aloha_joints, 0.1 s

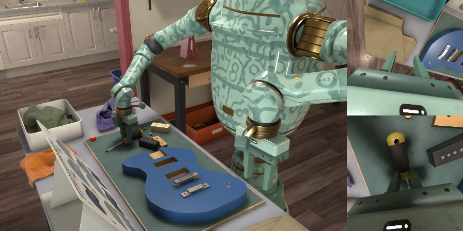R joints 42 58 -72 93 -140 76 -1, 390 -359 28, 1 1 -100, -28 96 0, 25. L joints 115 78 -121 124 115 -94 79, 354 360 264, 0 0 -100, 9 -100 0, 46. Torso joints 413. Base. Camera 818 800 733, -44 -78 -44, -86 51 -3
[2.000, 1.355, -2.115, 2.166, 2.015, -1.637, 1.379, 0.42, 0.730, 1.015, -1.249, 1.621, -2.449, 1.329, -0.011, 0.23, 0.413, 0.000, 0.000, 0.000]

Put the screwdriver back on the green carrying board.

[2.000, 1.355, -2.115, 2.166, 2.015, -1.637, 1.379, 0.42, 0.730, 1.015, -1.249, 1.618, -2.448, 1.327, -0.014, 0.37, 0.413, 0.000, 0.000, 0.000]
